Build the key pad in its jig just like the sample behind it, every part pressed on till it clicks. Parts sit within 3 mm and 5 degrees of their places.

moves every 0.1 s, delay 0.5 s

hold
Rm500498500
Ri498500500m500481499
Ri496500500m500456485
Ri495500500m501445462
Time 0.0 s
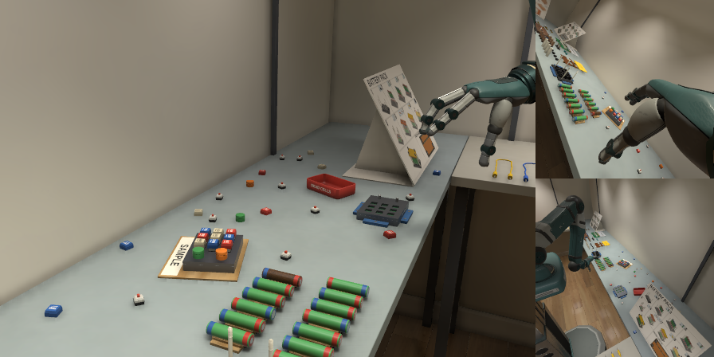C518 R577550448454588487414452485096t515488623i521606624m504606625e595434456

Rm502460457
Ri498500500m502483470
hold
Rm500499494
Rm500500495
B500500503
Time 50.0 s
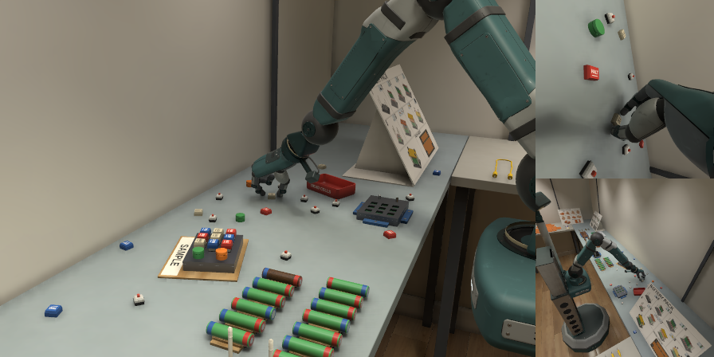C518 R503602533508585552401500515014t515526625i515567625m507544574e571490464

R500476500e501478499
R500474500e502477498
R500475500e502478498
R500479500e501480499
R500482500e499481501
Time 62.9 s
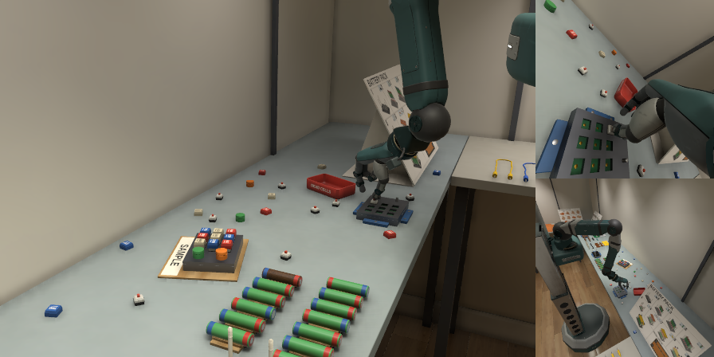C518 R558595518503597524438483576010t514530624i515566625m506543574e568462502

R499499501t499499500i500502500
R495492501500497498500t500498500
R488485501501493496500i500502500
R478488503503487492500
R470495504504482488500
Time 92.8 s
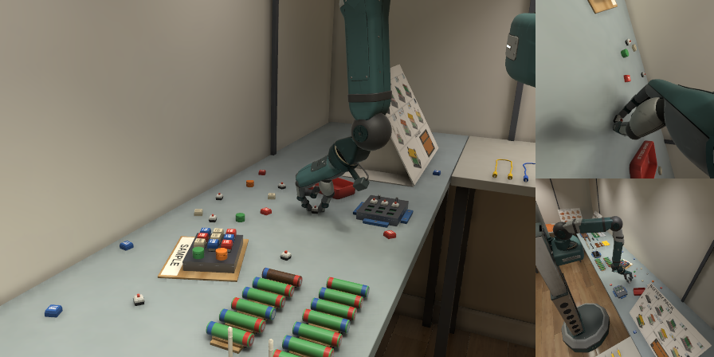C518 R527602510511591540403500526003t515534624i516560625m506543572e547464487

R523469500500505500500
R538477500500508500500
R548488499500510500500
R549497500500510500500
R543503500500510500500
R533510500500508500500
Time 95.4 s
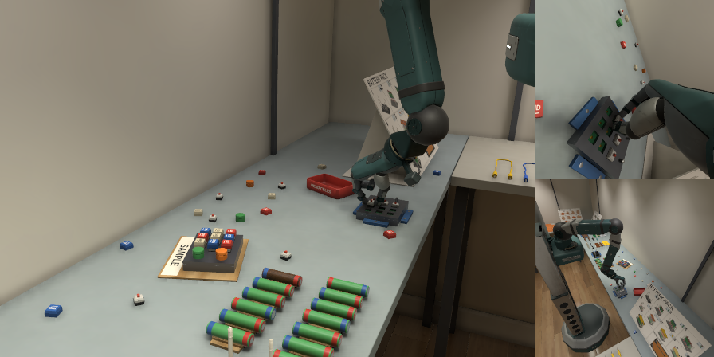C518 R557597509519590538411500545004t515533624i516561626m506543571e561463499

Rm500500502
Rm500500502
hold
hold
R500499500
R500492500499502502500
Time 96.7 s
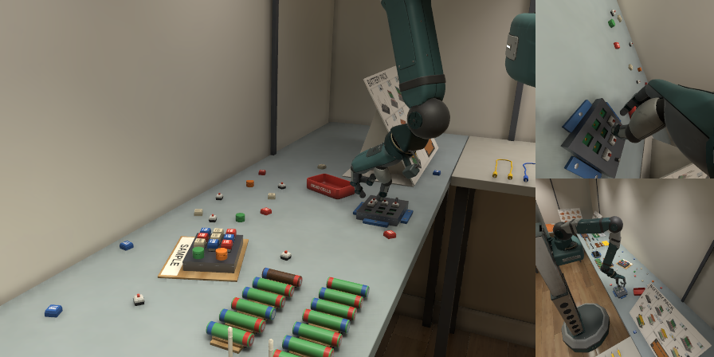C518 R556593510516593534416495553012t515528624i515566626m507543574e562459499

R500500500
hold
hold
R501502500
R501505500
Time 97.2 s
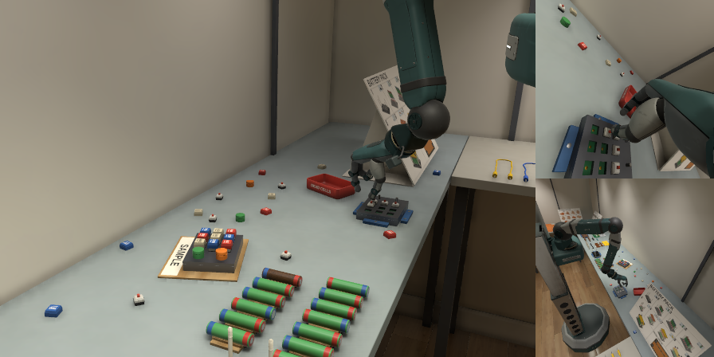C518 R554593513502597524434483573012t515528624i515566626m507543574e564461500

R500506500
R500505500
R500506500t501499500
R500507500
R499506501t502498501
hold
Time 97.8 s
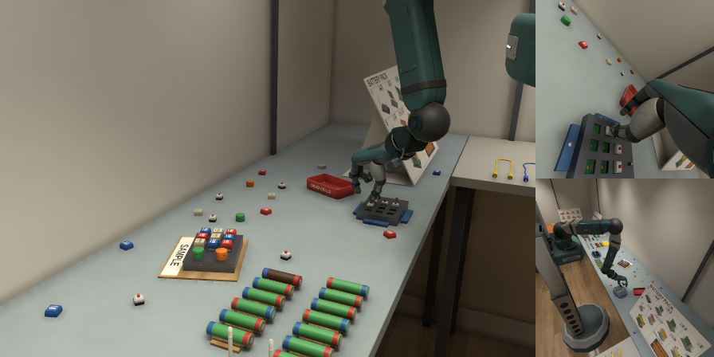C518 R554595513502597524434483573012t514528624i515566626m507543574e564462500

R499499502t503496502
R499494501
R499495500t502497501
Rt500500499
hold
Rt499501500
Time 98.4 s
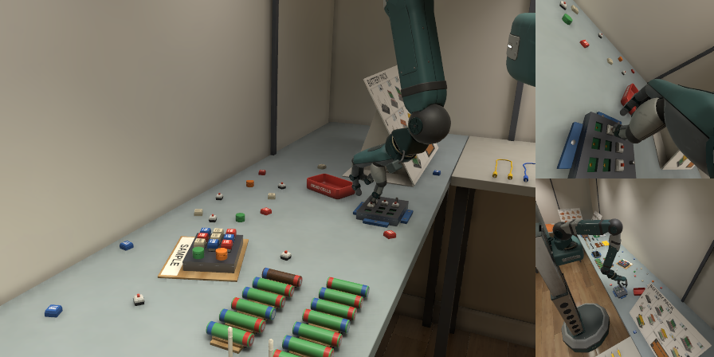C518 R555595513502597524433483573011t514529624i515566626m507543574e564462500

R499498501t499498500i500502500
R498490502
R495483505499500500500
R483483515497500501500
R470487526496500501500
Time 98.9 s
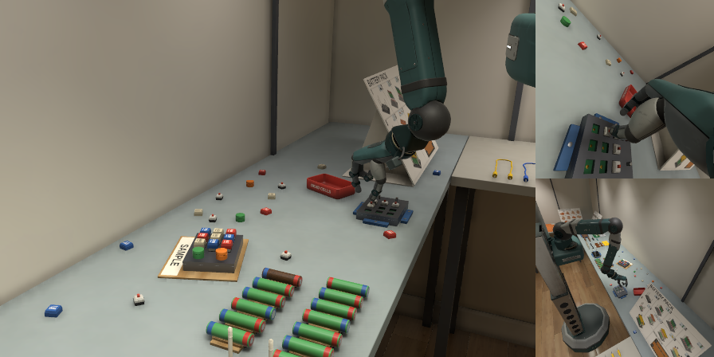C518 R554594513502597524433483573013t516526624i515566626m507543574e564461500

R460492535494500501500
R455497539493501501500
R453499540492502501500
R453500540492503501500
R455502539493503501500
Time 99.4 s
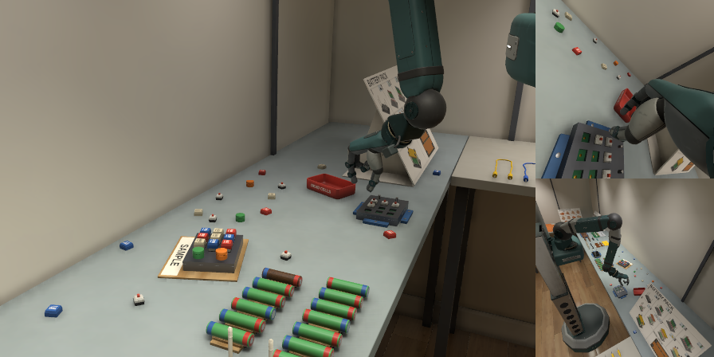C518 R549587517501598522434484573016t515524624i515568626m507543574e563452497

R458506536494502500500
R464513531495502500500
R471520524496502500500
R482525515
R492527507499501501500
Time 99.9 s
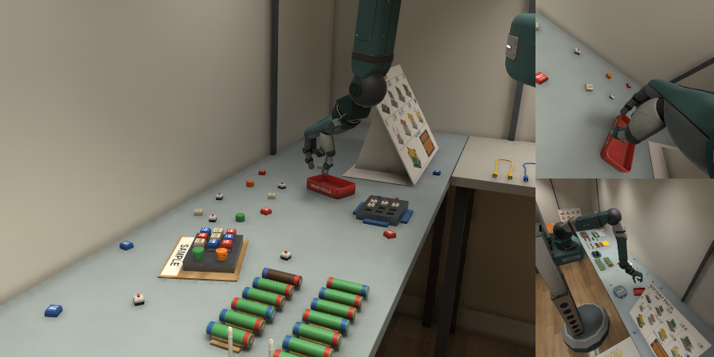C518 R525587538500600508436494577016t515524624i515568626m507543574e559452495

R498523502
R500516500
R500508500
hold
R500500500
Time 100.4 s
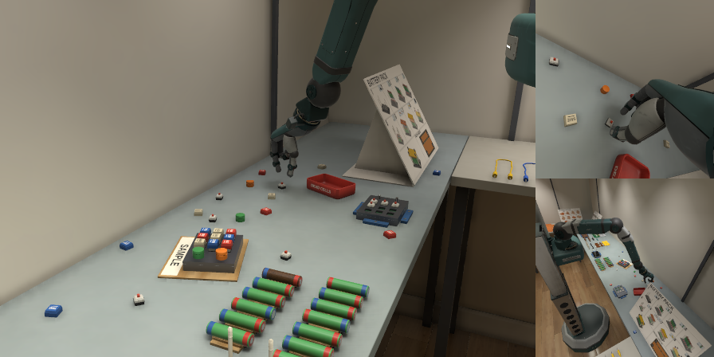C518 R510596551501600500439500579016t515524624i515568626m507543574e556468496

hold
Rt500501500i500498500
Rt500505499i500495499m500500499
R501500500500499499500t500505500i500494500m499500500
Rt500511500i500495500m500500501
R500500500i500495500m500500501
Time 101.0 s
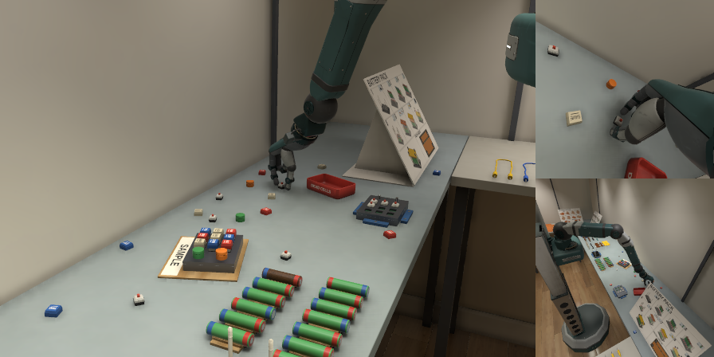C518 R510602551500600500439500579016t515524624i515568626m507543574e556473496

Rt499503500i500495500
Rt500499500i500498500
Rt500502499i501496499m500500498
R500500500501499500500m500500497
R500501499503494497500t500506499i500496499m500500497
R499501499505488494500m500500497
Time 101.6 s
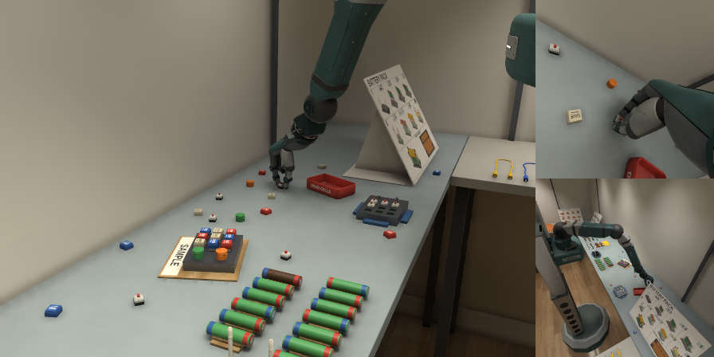C518 R510602551501600500439500579003t515534624i515560626m506543574e556473496

R499501498507486493500m500500497
R499501498508486493500t501504499i501496499
R499501498508486493500
R499501498508486493500
R499501497509486494500
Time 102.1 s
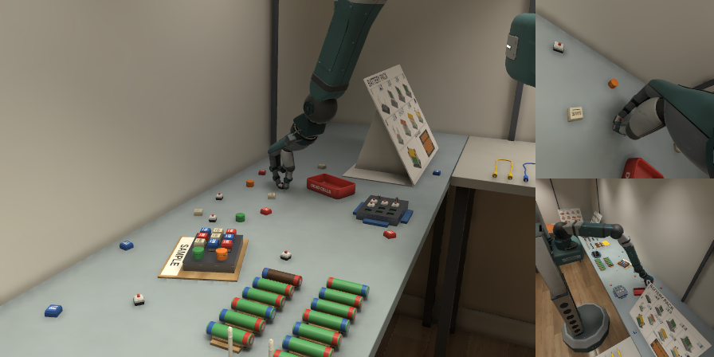C518 R510602551506600506430500571002t515534624i516559626m506544571e556473496

R499501497510486494500
R500501498511486494500
R500502498511487495500
R500502497511488496500
R500502498511489496500t500503499i500497499
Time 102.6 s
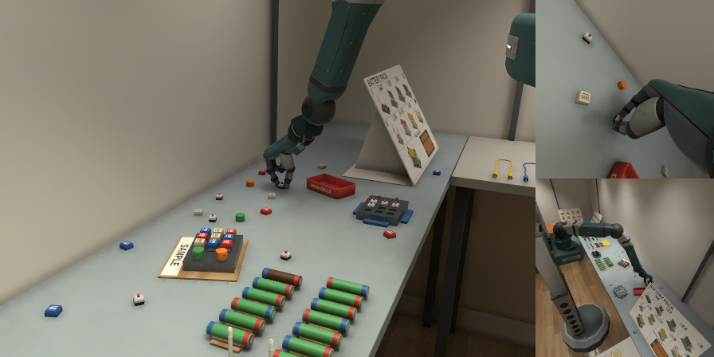C518 R510602551514596523415500553002t516535624i516560626m506544569e555473495

R501501499507493497500t500501500i500499500
R501501499t500499500i500501500
Rt500497500i500503500
Rt501495500i500505500
Rt500495500i499506500m500500502
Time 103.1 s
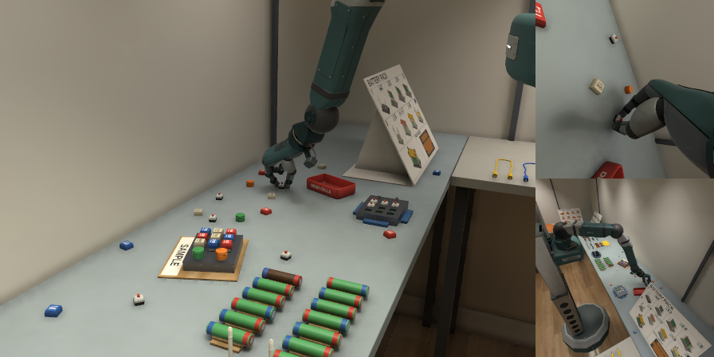C518 R510602551514588546405500531002t516534624i516560626m506544569e553474494

Rt500497500i499505500m500499503
Rm500499503
Rm500500502
Ri500499500m500501502
R499499500
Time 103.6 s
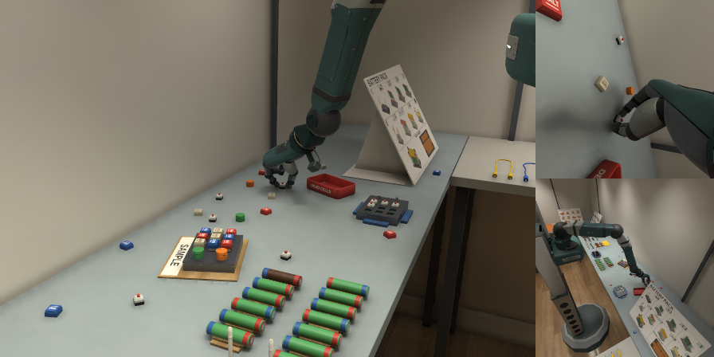C518 R510602551514587548404500529010t515529624i515565626m507543570e553474494

Rt499500500
hold
hold
R501500500501499500500
R501500500502499500500t500505500i500494500
hold
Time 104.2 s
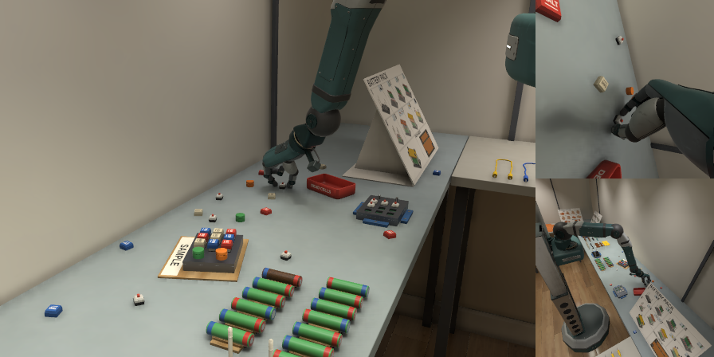C518 R510602551514587548404500529011t515529624i515565626m507544574e553474493

Rt501505500i501493500
Rt500501500i500497500
Rt501502499i501496499m500500499
R500502500m500500498
R500501500t501504499i501496499
R501491499m500500498
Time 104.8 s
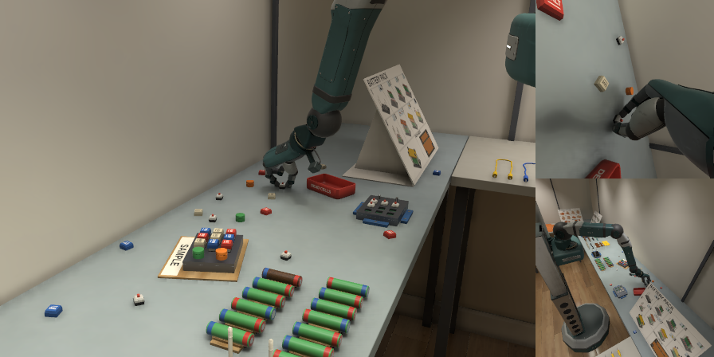C518 R510602551514586549404500528004t515533625i515560626m507544574e553474493

R503478498i500497499
R513468490500501501500t500504499
R526465479501502501500
R540474468501503502500
R550485461500505503500
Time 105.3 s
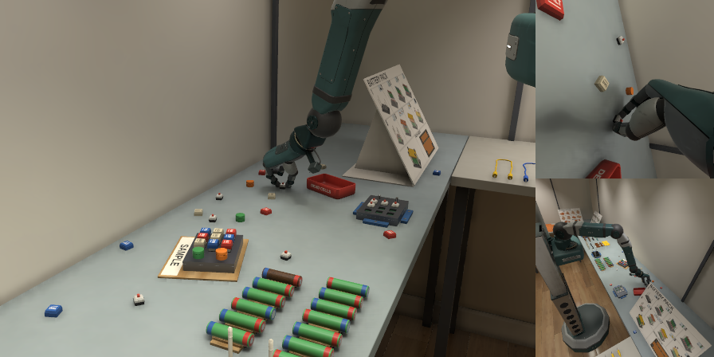C518 R510601550514586549404500528003t515533624i516558626m507544572e553473493

R554493457500506503500
R555498456501506503500
R555501457501506503500
R555502458501507503500
R550503462501507503500
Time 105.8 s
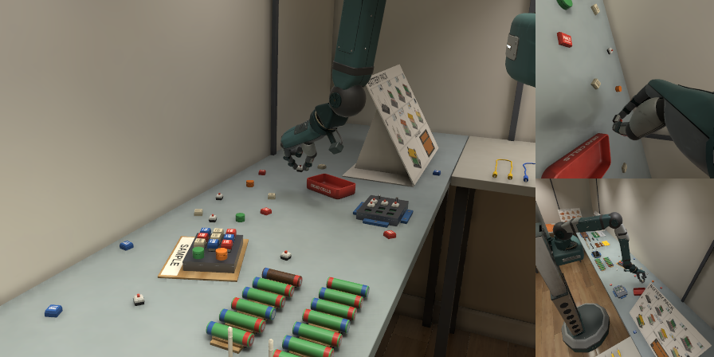C518 R525587537513586550405496532003t515533624i516558626m507544571e556454493

R544507467501506502500
R533515475500505501500
R521521484500503501500
R511521493
R504517498
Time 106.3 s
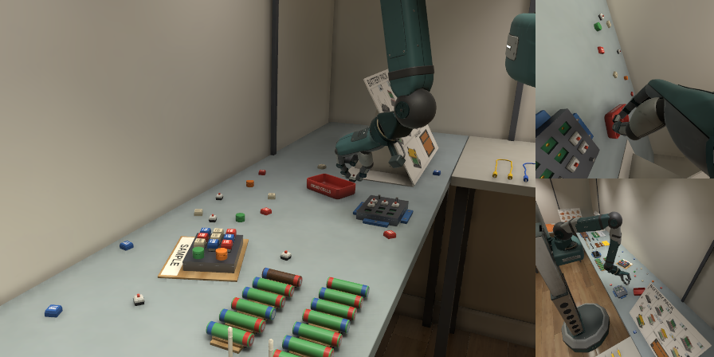C518 R553586514513586549410489542003t515533624i516558626m507544571e561456497

R501510500500500500500
hold
R500500500
hold
hold
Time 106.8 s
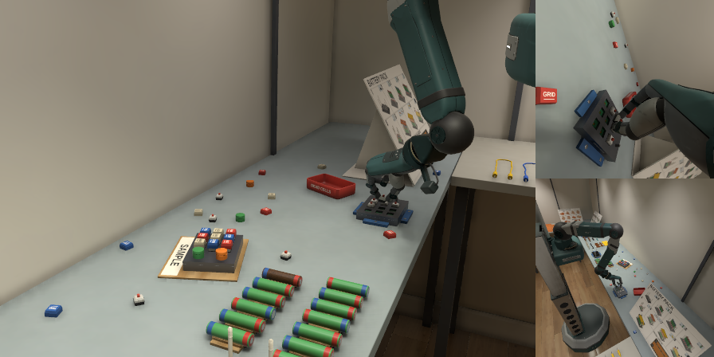C518 R563595506514586549412488547003t515533624i516558626m507544571e563471501

R499501500501498498500
R499502500503496497500
R499502500
R500502500
hold
Rt500502500
R500500500t500501500i500499500
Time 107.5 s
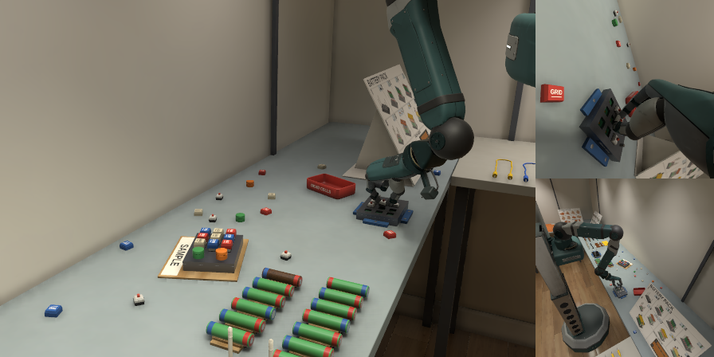C518 R563596506515584551411489544003t515533624i516558626m507544571e563472501

Rt500499500i500501500
Rt500497500i499503500
Rt500495500i499505500
hold
Rt500499500i500504500m500500502
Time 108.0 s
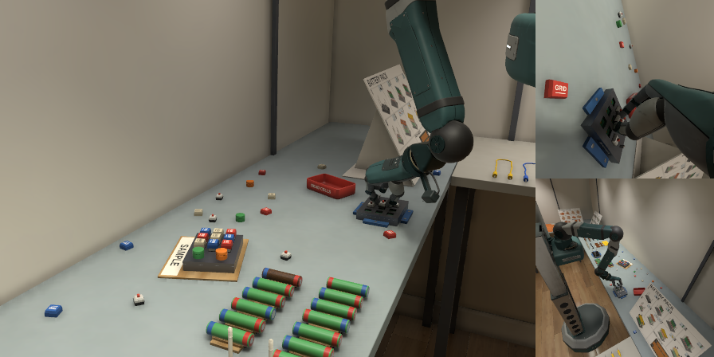C518 R563597506515584552411489543004t515533625i516558626m507544571e563473501

hold
Ri500504500
hold
Ri499504500
hold
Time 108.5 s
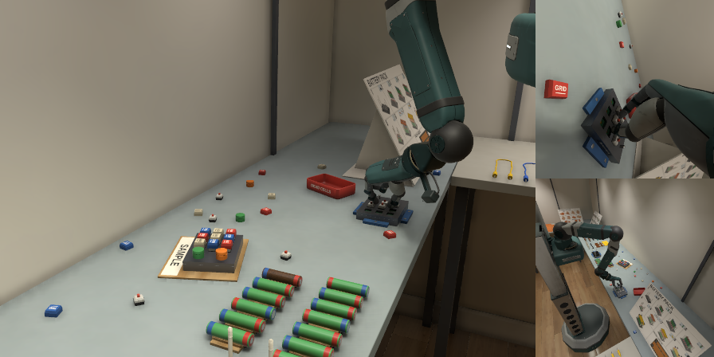C518 R563597506515584552411489543010t515528625i515563625m507544572e563473501

Ri499504501
R499499500i499504501
R499497501t500499500i499506501
R499492502497503502500m500500501
R499488504494507506500
R497490506490514511500t500499500i500499500
R496494509486519515500i501497500
R495498510485520515500
R496501509487518513500
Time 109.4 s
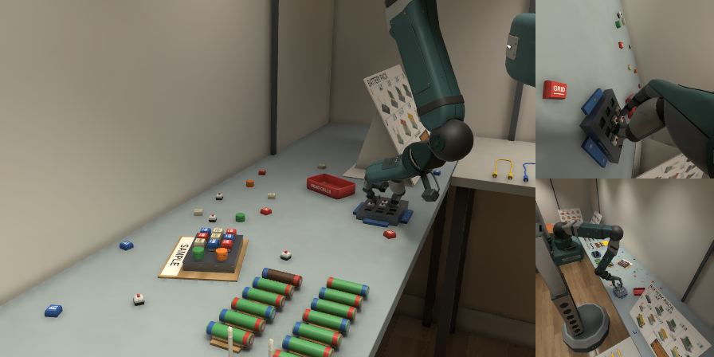C518 R562595507515585550411489545013t515528625i514568626m507544573e563471501

R498501505493511508500
hold
hold
R500502500500500500500
R499505500
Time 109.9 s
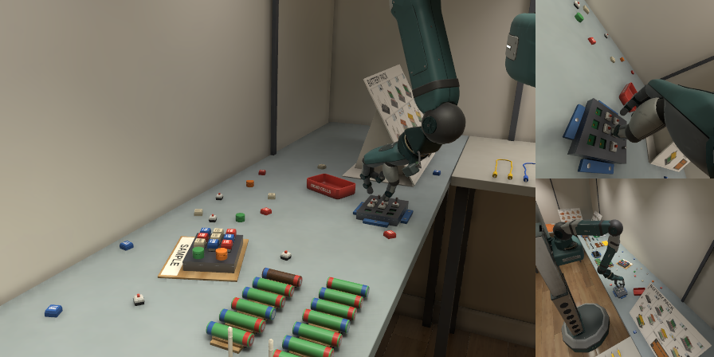C518 R560593510504596526433483573013t515527625i515567626m507544574e566463502

R500505500
R500505500
R500506500
R499507501t501499500
R499507501
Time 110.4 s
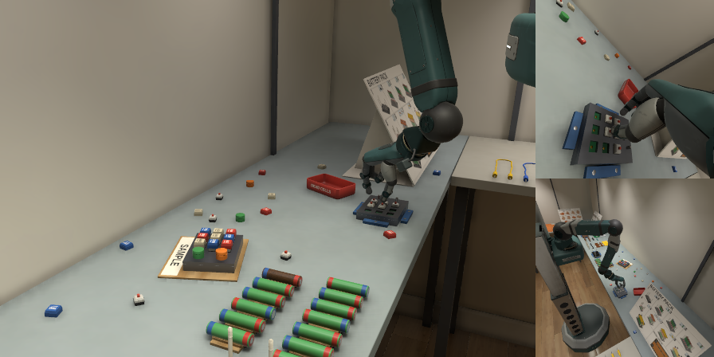C518 R560594510502597524436483575013t514527624i515566626m507544574e566463502

R499505502t502498501
R499500502t502497501
R499494502
R499494500
hold
Rt499500500
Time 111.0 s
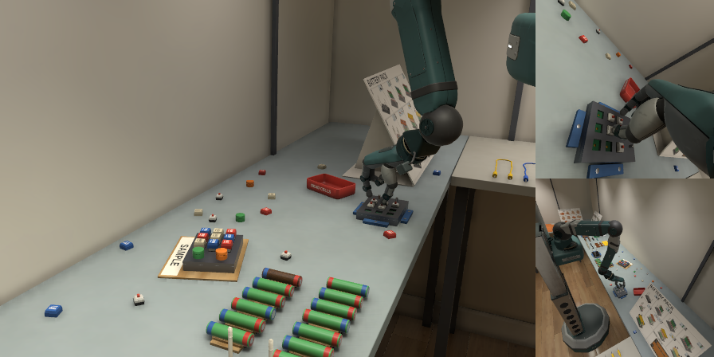C518 R560595510503597524436483575011t514529623i515566626m507544574e566464502

hold
R499498500t500498500i500502500
R498490498499500500500t500498500
R495481494499499501500
R484481483497497502500
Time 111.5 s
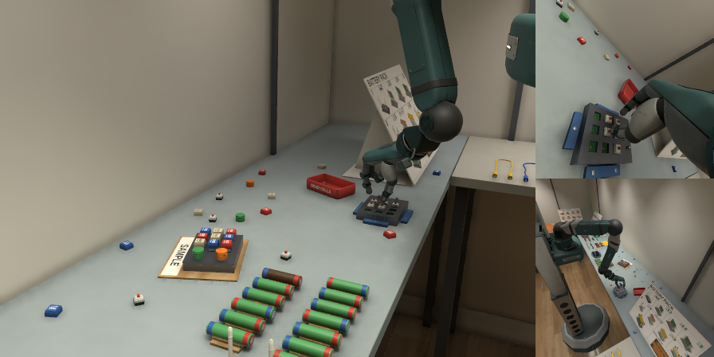C518 R560593510502597524436483575014t516527624i515566626m507544574e566462502

R472485471495494504500
R464492462493493505500
R461497458491493506500
R459499456490493506500
R459500456489494505500
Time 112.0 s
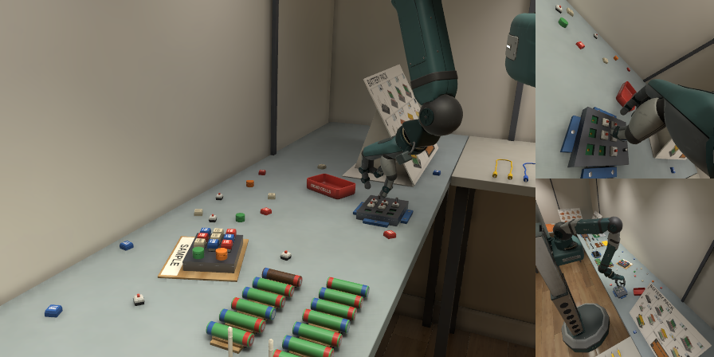C518 R558588508501597523436483575016t515525624i515568626m507544574e564456499

R458500456489494504500
R458501455489494504500
R458503455489495503500
R459507457489495502500
R463514462491496501500
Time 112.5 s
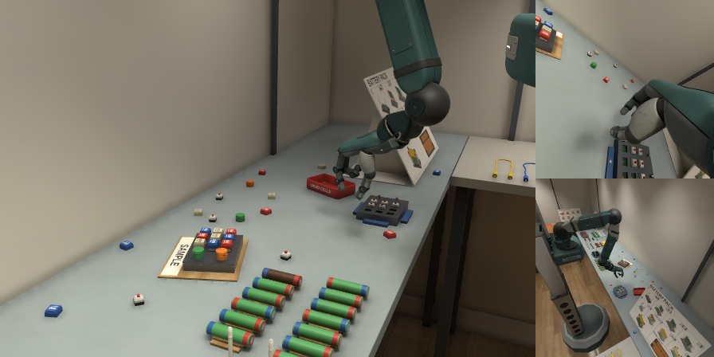C518 R538585487490599508428487568017t515525624i515568626m507544574e545452482

R470521468493496501500
R481526479495498501500
R491528489
R497524495499500500500
R499517499
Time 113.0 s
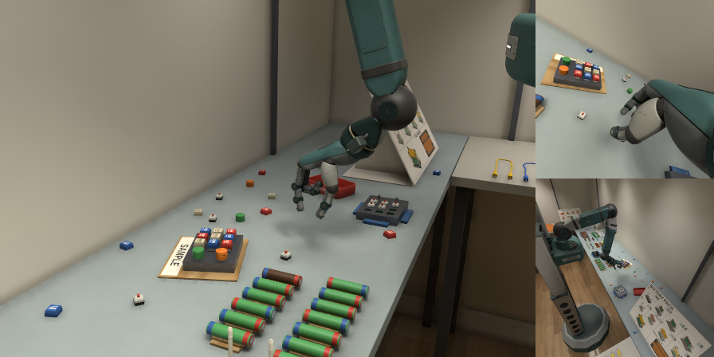C518 R516587464485598487422497563017t515525624i515568626m507544574e532452461

R500509500
hold
hold
hold
Rt500503499i500496499
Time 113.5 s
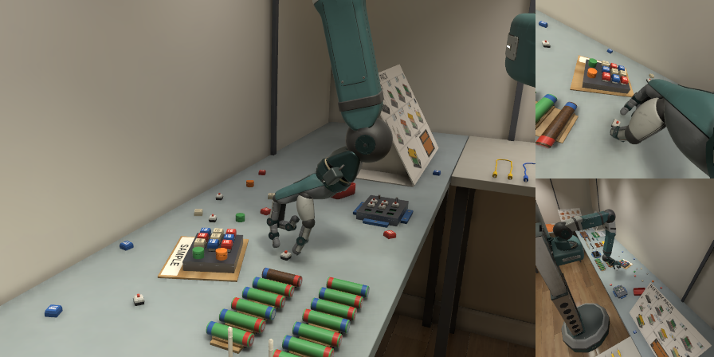C518 R509601456485597481421500561017t515525624i515568626m507544574e528464456

R501500500t500505499i500495499m500500498
Rt500511500i500495500m499500500
hold
Rt500502500i500496500
Rt500503500i500495500m500500501
Rt500500499i500498500
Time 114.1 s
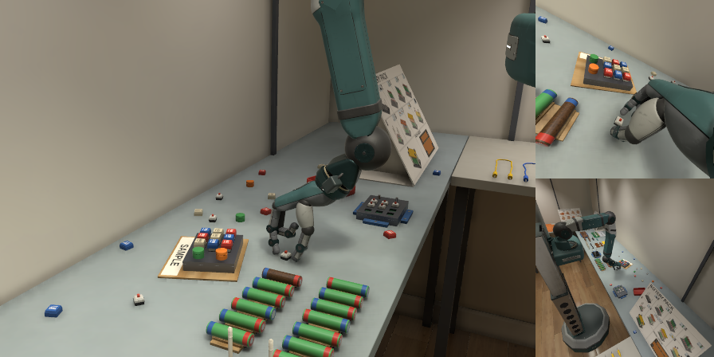C518 R509602456485597481421500561013t515527624i515565625m507544573e528465456

Rt500503499i500497499m500500498
R499500500504494497500m500500497
R498500499508487495500t500504500i500496499m500500497
R498500498510484494500m500500497
R499500498510484494500i500497499m500500497
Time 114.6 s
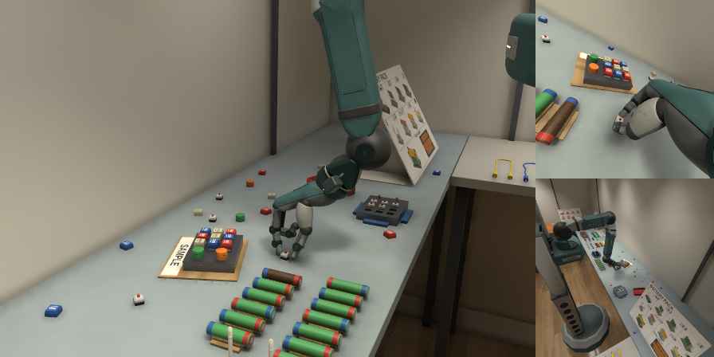C518 R509602456485597481421500561003t515534624i516561626m506544574e528465456

R499500498510484495500t500504499
R499501498510484496500
R499501498510484497500
R499500498511484497500
R500500497511484498500
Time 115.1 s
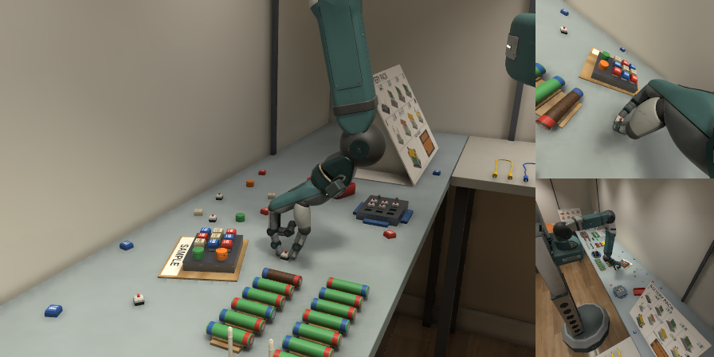C518 R509602456497600494408500540002t515535624i516560625m506544569e528463455

R500501497511484499500
R500501498511484500500
R501501498512484500500
R501501498512485500500
R501501497512485501500
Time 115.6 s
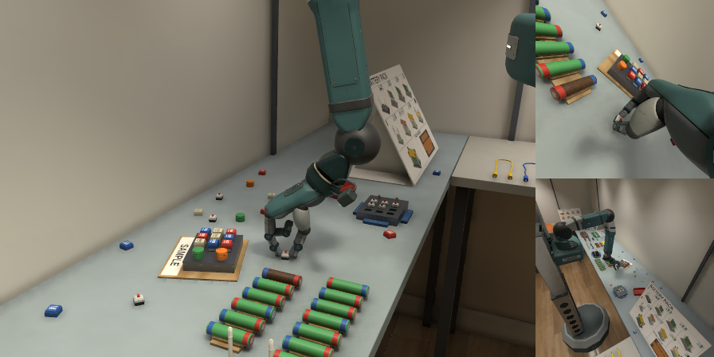C518 R509602456501599514401500511002t515535624i516560625m506544569e527462452

R502502497512485502500
R502502498513486503500
R502502499513486504500
R502502498512488504500t500503499i500498499
R501501499508492503500t500501500i500499500
